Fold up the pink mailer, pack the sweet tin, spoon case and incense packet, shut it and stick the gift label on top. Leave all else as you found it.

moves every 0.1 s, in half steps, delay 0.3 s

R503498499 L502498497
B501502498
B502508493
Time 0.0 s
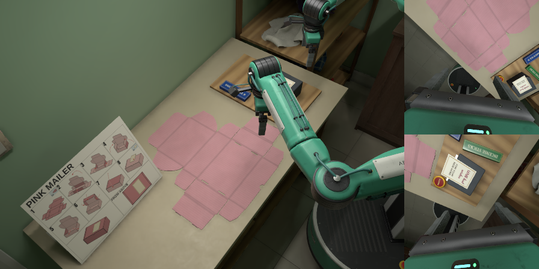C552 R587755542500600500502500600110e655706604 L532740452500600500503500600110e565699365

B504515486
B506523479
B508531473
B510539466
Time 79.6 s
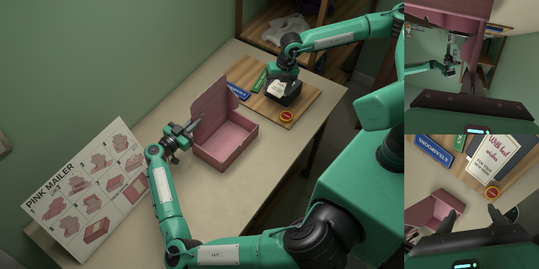C552 R554771507482598491598519511082e655699515 L480765476568500573427500568007e470764346

R533508492531480495500
R529512492529478494500
R526520492529480494500
R520548494518488497500
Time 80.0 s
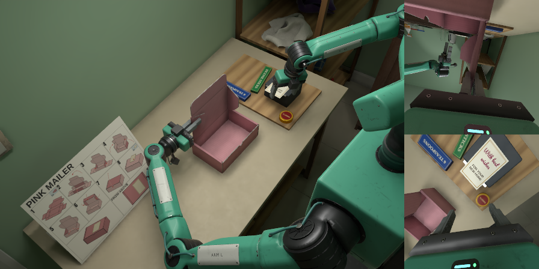C552 R562773506485598511595511529082e659698514 L480765476568500573427500568007e470764346

R515572495508494498500
R509556496
hold
hold
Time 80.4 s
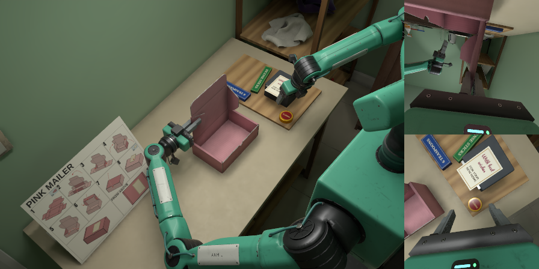C552 R567779505486595527590501543082e661700514 L480765476568500573427500568007e470764346

hold
hold
R498532499e484506504
R498566496500498500500
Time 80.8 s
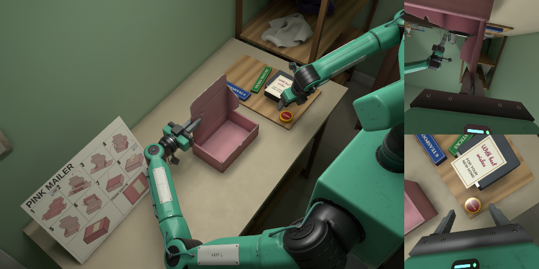C552 R568786505486595528590500544082e660703514 L480765476568500573427500568007e470764346

R498582496
R499578497
R500562496
R500542496
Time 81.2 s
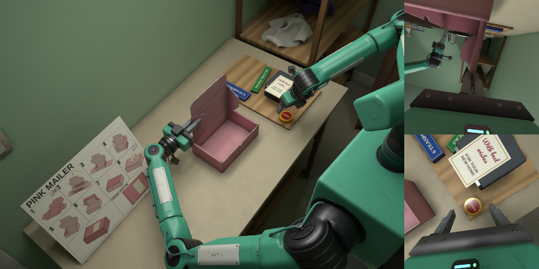C552 R568793505486595527590500544082e657705515 L480765476568500573427500568007e470764346

R501520498
hold
R501502498
R501502498500500500460
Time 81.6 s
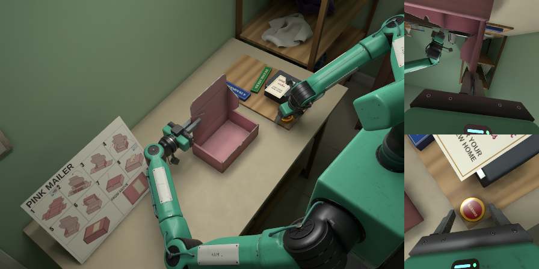C552 R568806504486595527590500544082e653711515 L480765476568500573427500568007e470764346

R501502498499500502460
R501502498499500502460
R503502499500500500490
R503502499500500500490
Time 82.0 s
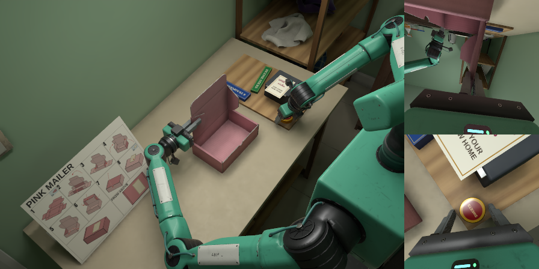C552 R568807504486595528590500544069e653712515 L480765476568500573427500568007e470764347

R503502499500500500490
hold
R501502498
hold
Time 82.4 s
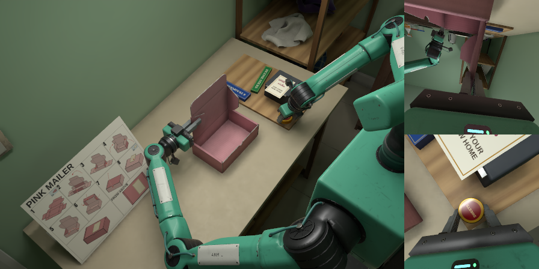C552 R568807504486595528589500545056e653712515 L480765476568500573427500568007e470764347

hold
R501456498
R501412498e522458499
R498386496e524450498
R491390492499500502500e514456499
R464412478495498504500e485470502
R434438462493498507500e449478511
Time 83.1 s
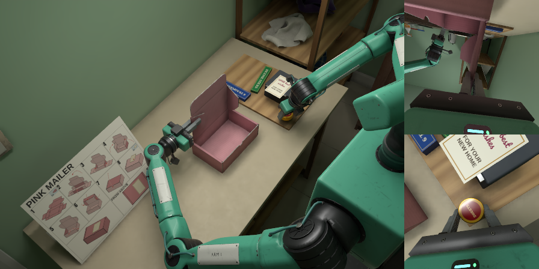C552 R568799504486595528589500545056e656708515 L480765476568500573427500568007e470764346

R415468448492498509500e419492514
R406486443494496510500e406500513
R409496437496496507500e394504508
R410498436
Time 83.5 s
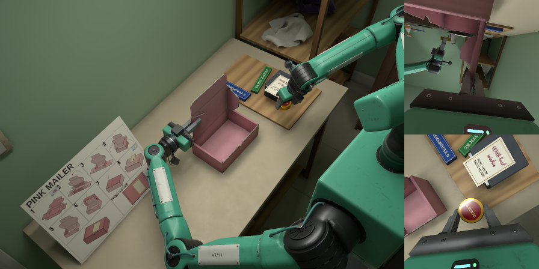C552 R561781500483595525589504545056e653701516 L480765476568500573427500568007e470764346

R410498433499500502500
R410498436
R409498437499500502500
R407502441e388506476
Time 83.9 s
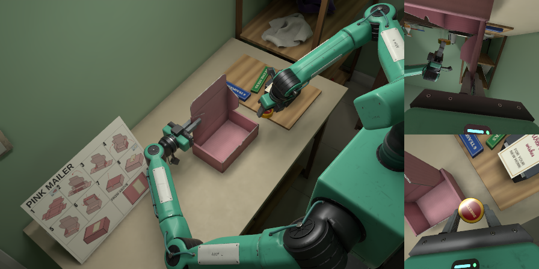C552 R541779488478595522588510547056e632701517 L480765476568500573427500568007e471763347

R406510450
R402516457
R401522463
R408524467
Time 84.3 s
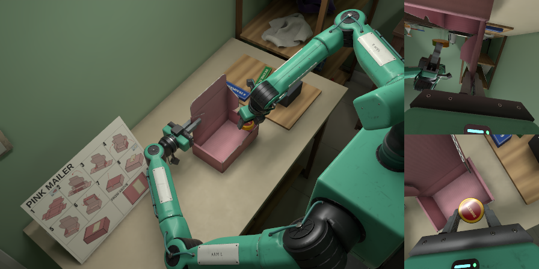C552 R522780476478595521588510546056e608703514 L480765476568500573427500568007e471764346

R443516482
R479506492
hold
R506498501499500502500
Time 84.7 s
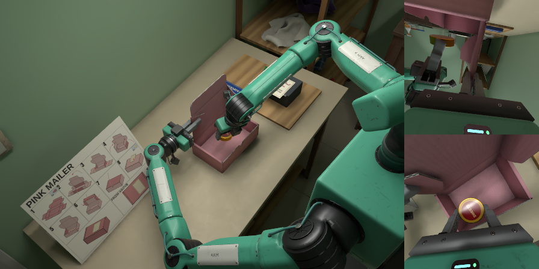C552 R501784468478595521588510546056e587707506 L480765476568500573427500568007e470764346

R503498502
R501502503
R490524513500498500500
R482548526
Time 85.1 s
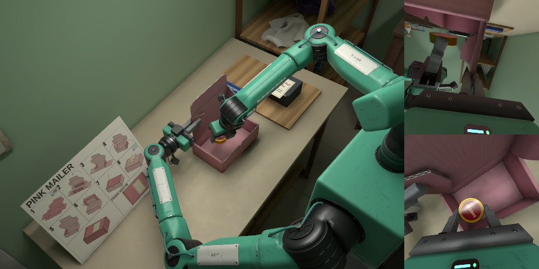C552 R498785467477595521588511547056e585708504 L480765476568500573427500568007e470764346

R476560535502496501500
R476562535
R480562525501496503500
R485564517
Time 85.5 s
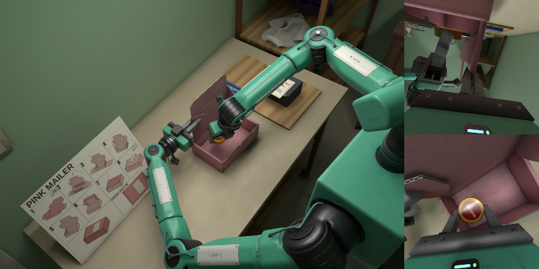C552 R496790470478595520588511547056e585711504 L480765476568500573427500568007e470764346

R491552511500498500500
R495534504500498500500
R499516502
hold
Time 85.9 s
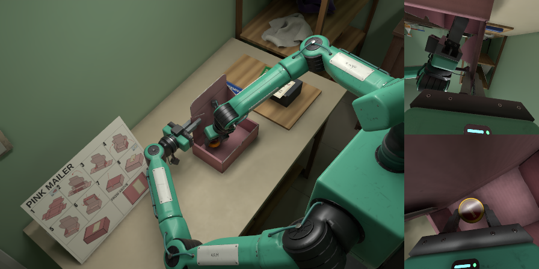C552 R492804476476595520586511549056e583719502 L480765476568500573427500568007e470764346

hold
R501498498
hold
hold
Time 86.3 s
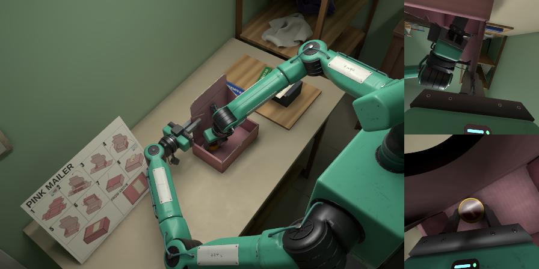C552 R491809476476595520586511550056e582721501 L480765476568500573427500568007e470764346

hold
hold
hold
hold
hold
R503498499500500500512
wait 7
R504492498
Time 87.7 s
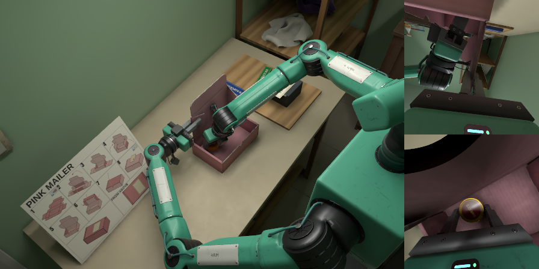C552 R491808476476595520586511550068e582721501 L480765476568500573427500568007e470764346

R515458488
R526420481
R533398476
R541400478
R557412491498498499500
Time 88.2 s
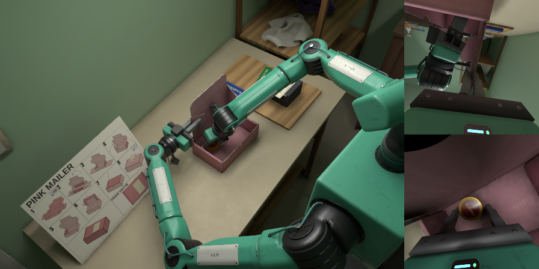C552 R492805475477595520586511550068e583719501 L480765476568500573427500568007e470764346

R574428505498496496500
R590454525497492493500
R599478537495490492500
R603494547494490491500
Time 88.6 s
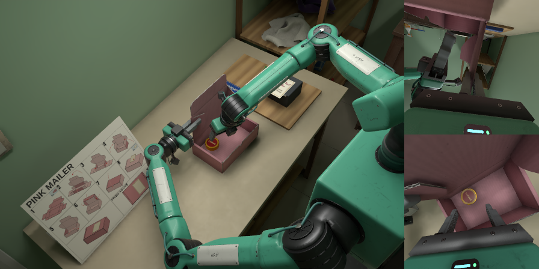C552 R500785471476595520586511551068e590708507 L480765476568500573427500568007e470764346

R602500548495490490500
R599500553496490491500e601488519 Le501500505
R594500560496490491500e604486514
R587498569495490492500e601490508
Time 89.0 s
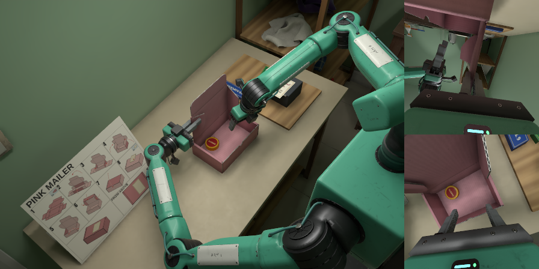C552 R520779478479597515583509556068e609703514 L480765476568500573427500568007e470764346

R573500575496490491500
R543496587496490491500
R507494596496488491504
R472492595495488492500
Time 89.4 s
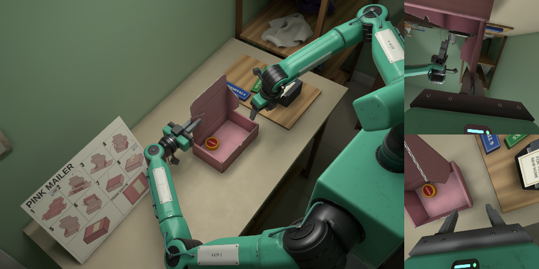C552 R539779491484598511579506562068e632701517 L480765476568500573427500568007e470764346

R450492589495490492500
R441490586496492491500
R439488585498492492500e420496496
R439490585497490493500
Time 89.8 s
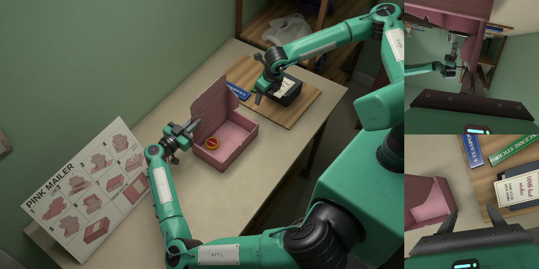C552 R543779510489599506573504568072e638700517 L480765476568500573427500568007e471764346

R439490585497490493500
R440494583497490493500
R443506578499492495500
R460542553500494496500
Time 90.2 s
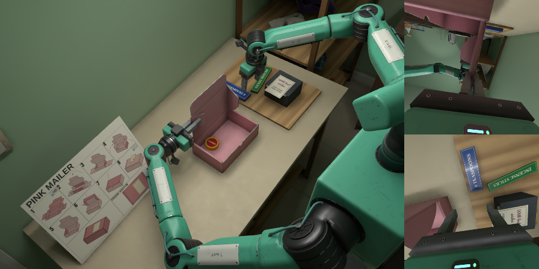C552 R530777529495600502569502572072e623700517 L480765476568500573427500568007e470764346

R479570527
R494554510
R499518502502500501500
hold
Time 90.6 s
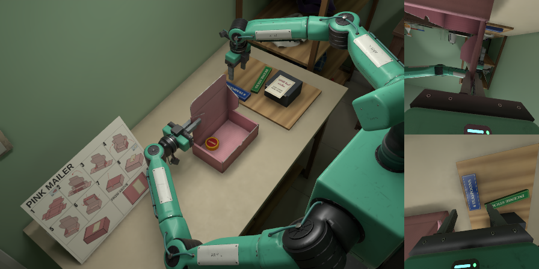C552 R519780545499600499564501576072e605705513 L480765476568500573427500568007e470764346

hold
hold
R501504498500500500492
R501532498
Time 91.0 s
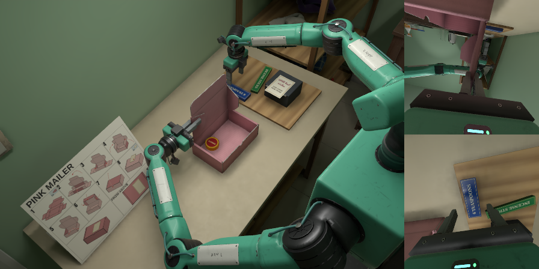C552 R517787546499600500564501577072e602709512 L480765476568500573427500568007e470764346

R502564497
R502582497
R501578498
R501562498
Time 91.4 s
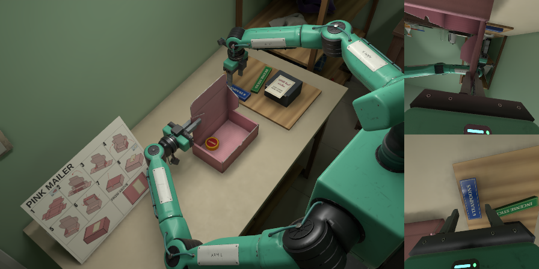C552 R517791546499600500564501577064e601710511 L480765476568500573427500568007e470764346

R502542497
R502520497
hold
hold
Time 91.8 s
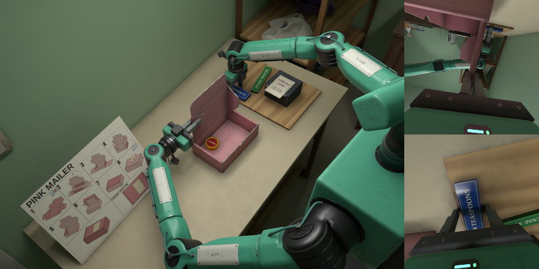C552 R517807546499600499564501577064e598720509 L480765476568500573427500568007e470764346

R501502498500500500460
R501502498500500500460
R501502498500500500460
R502502497500500500460
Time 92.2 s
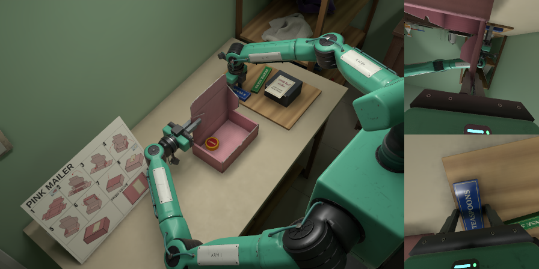C552 R517808546499600500564500577064e597721508 L480765476568500573427500568007e471764346

R502504497499498502490
R502504497500500500490
R502504497500500500490
hold
hold
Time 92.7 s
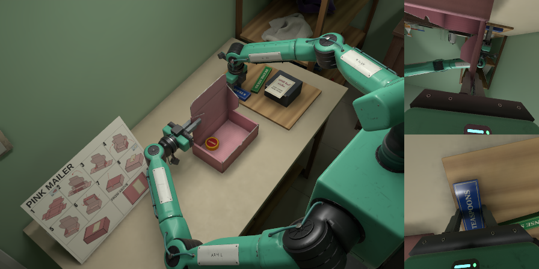C552 R517808546499600500563500577047e597721508 L480765476568500573427500568007e471764346

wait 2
R502456497
R502410497
R506380494e522432518
R512388484498502499500
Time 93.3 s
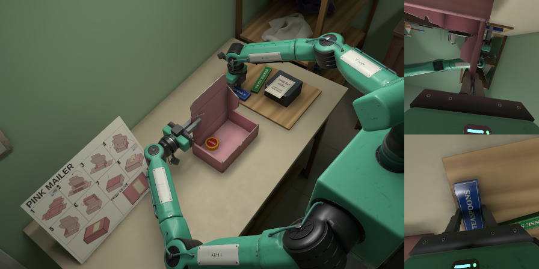C552 R517808546500600500564500577047e597721508 L480765476568500573427500568007e471764346

R516416477498514499500
R522446471498528499500
R524472468500536500500
R525482464500538500500
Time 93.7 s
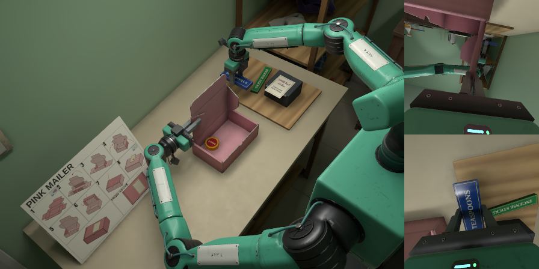C552 R519786544499600500565500576047e603709512 L480765476568500573427500568007e470764346

R527490460500538500500
R529494457497538501500
R532496456497538501500
R532496456498538499500
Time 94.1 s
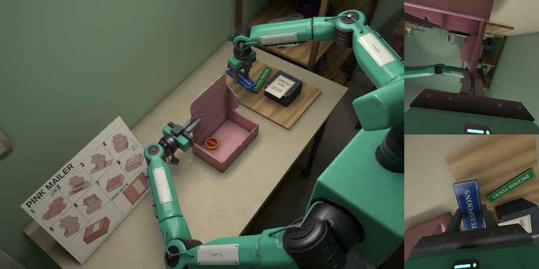C552 R524781537499600500582500557047e611704515 L480765476568500573427500568007e470764346

R532496456500540500500
R530496455500540500500
R532496456498538499500
R530496455498538499500e522492502
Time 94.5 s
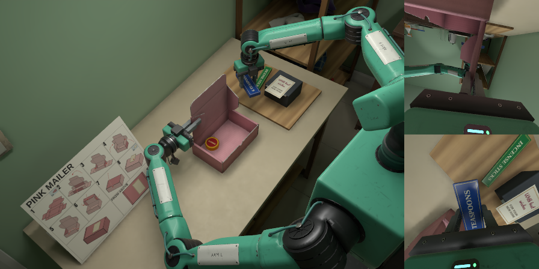C552 R530780529499600500595501531047e619702516 L480765476568500573427500568007e470764346

R530496455500540500500e522492502
R529496457500538500500e518494502
R531496458498538499500e525496501
R532498456498538499500e521498501
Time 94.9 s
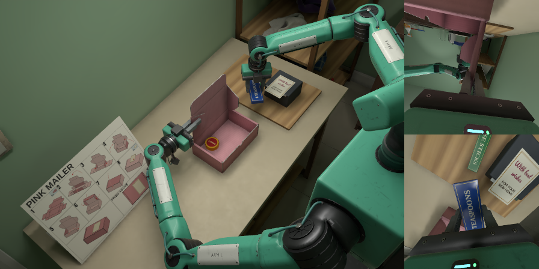C552 R536780520499600500600501503047e626700517 L480765476568500573427500568007e470764346

R529498457500540500500e521502501
R524496456500540500500e516500500
R519498458498538499500e507496500
R508496456498536499500
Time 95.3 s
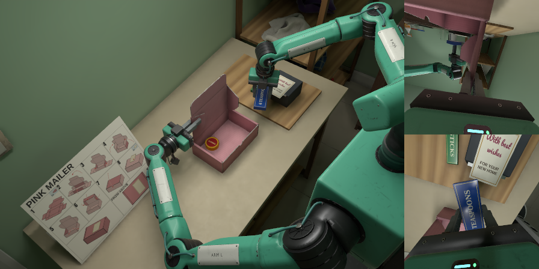C552 R543780511500600500597500475047e631699517 L480765476568500573427500568007e470764346

R485494444500532500500
R460496431500524500500
R434498427500516500500
R416496430500510500500
